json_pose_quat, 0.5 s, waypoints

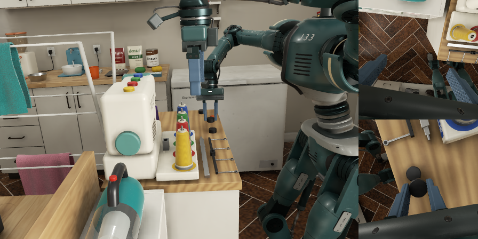R 357 -225 54, 6 30 -95, 98 -21 0, 30. L 501 306 328, 0 0 -100, -26 -96 0, 110. Base. Camera 619 960 480, -10 -94 -33, -99 13 -5
{"right": {"position": [0.357, -0.225, 0.054], "rotation": [0.098, -0.769, -0.620, -0.120], "gripper": 0.030}, "left": {"position": [0.501, 0.306, 0.328], "rotation": [0.002, -0.991, 0.132, 0.001], "gripper": 0.110}, "base": [0.000, 0.000, 0.000]}

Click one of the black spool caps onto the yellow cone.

{"right": {"position": [0.416, -0.058, 0.122], "rotation": [0.074, -0.872, -0.464, -0.138], "gripper": 0.000}}
